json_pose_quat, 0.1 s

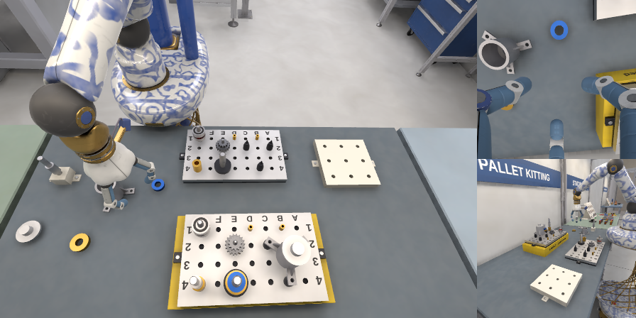R 503 48 1027, -2 0 -100, 63 78 -1, 66, tips 0 -41 147, 36 21 147, -35 20 147. Base. Camera 743 270 1525, -53 6 -85, 4 100 5
{"arm": {"position": [0.503, 0.048, 1.027], "rotation": [0.009, -0.331, -0.943, 0.003], "gripper": 0.066, "thumb": [0.000, -0.041, 0.147], "index": [0.036, 0.021, 0.147], "middle": [-0.035, 0.020, 0.147]}, "base": [0.000, 0.000, 0.000]}

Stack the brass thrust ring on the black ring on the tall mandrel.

{"arm": {"position": [0.530, 0.001, 1.026], "rotation": [0.005, -0.329, -0.944, 0.003]}}
